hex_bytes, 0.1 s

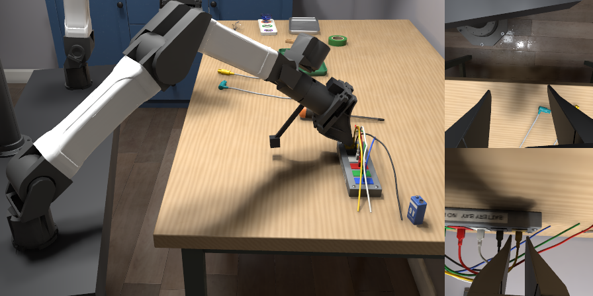R 251 530 916, 83 55 -3, 6 -4 100, 19. L -160 377 1208, -11 99 0, -8 -1 100, 75. Camera 1369, -1 51 86, 100 2 0

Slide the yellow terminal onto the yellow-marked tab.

81180074E7FA80E7F6C05800800800800800800000
